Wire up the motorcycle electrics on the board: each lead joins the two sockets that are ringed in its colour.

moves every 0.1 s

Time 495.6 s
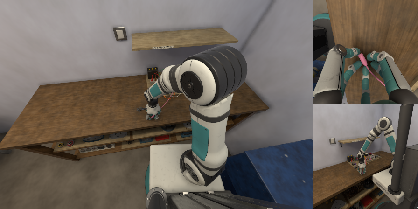C555 R495677347502600502564498577038t500464646i517495646m513518647r487518646l482494646e529536290

hold
Rt500500501
hold
Ri496501500m498497500r502497500l503501500
hold
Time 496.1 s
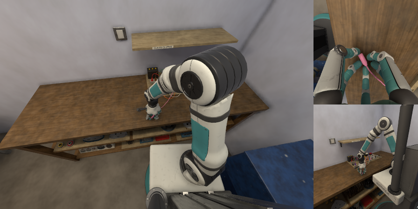C555 R495677347502600502564498577037t500464647i517495646m513517647r487518647l483494646e529536290

Rt500500499m498497500r502497500l503501500
Ri496501500m498497500r502497500l503501500
Rm497497500r502497500l503501500
Rt500500499i496501500m497497500r502497500l503501500
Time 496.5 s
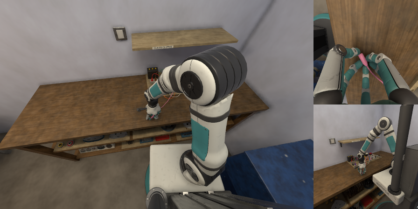C555 R495677347502600502564498577031t500464646i512496647m510514647r490514647l486495647e529536290

Rt500501499m498498499r502497500l503501500
Ri496501500l503501500
Rt500502501
Rl504501500
